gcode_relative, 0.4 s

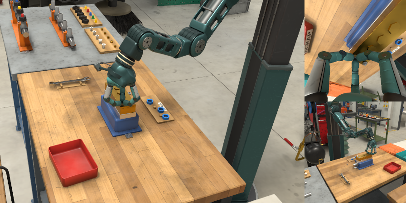R 517 315 119, -7 -4 -100, -89 -45 8, 8, tips 0 -13 137, 11 6 136, -10 6 136. Base. Camera 582 1321 807, -14 -82 -55, -99 10 9

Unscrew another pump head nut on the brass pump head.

G91 G1 X-0.5 Y0.0 Z-0.5 A-0.1 B0.0 C-18.1 S14.5
M100 (thumb) 0.0 -3.5 -0.3
M100 (index) 3.6 1.3 0.5
M100 (middle) -3.3 1.2 0.4
